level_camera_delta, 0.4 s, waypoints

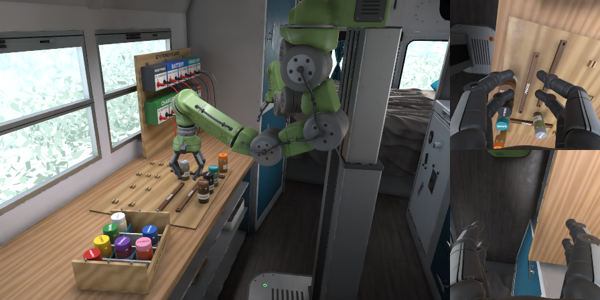R 252 465 1635, 0 100 0, -99 0 12, 126, tips 18 -74 147, 18 74 147, -18 74 147, -18 -74 147. L -127 491 1017, -1 100 0, -100 -1 8, 36, tips 19 26 146, 18 -26 146, -18 -26 146, -18 26 146. Base. Camera 634, 0 37 93, 100 0 0

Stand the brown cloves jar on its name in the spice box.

R500500500r500500500 L547528545501500499501t500500500i500500500m500500500r500501500
